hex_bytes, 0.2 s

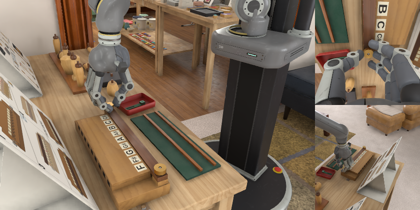R -136 399 755, -6 100 -3, -89 -7 -44, 21, tips 0 -21 175, 30 11 176, 0 23 179, -30 12 175. Camera 476, 1 48 88, 100 -1 0

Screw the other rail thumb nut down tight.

8028077FB7FD7F0900F6C80081C7F58007EC7FB8007F27FF8007EC7FB
